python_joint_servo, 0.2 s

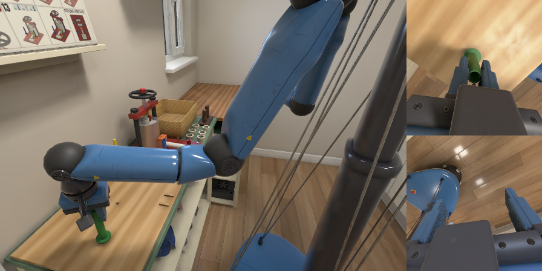R joints 46 1 114 0 -115 -46, 323 -466 142, 0 0 -100, 0 -100 0, 94. L joints 43 20 81 15 -99 -82, 472 501 106, 19 -17 -97, -66 -75 0, 21. Torso joints 803. Base. Camera 27 688 557, 46 -75 -47, -85 -53 1
right.servo_j([0.803, 0.023, 1.981, 0.001, -2.003, -0.802])
right.gripper.move(0.094)
left.servo_j([0.748, 0.343, 1.417, 0.263, -1.728, -1.426])
left.gripper.move(0.021)
torso.move(0.803)
base.move(0.000, 0.000, 0.000)

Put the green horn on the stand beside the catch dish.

right.servo_j([0.804, 0.023, 1.979, 0.002, -2.003, -0.803])
left.servo_j([0.717, 0.311, 1.513, 0.264, -1.781, -1.379])
left.gripper.move(0.000)
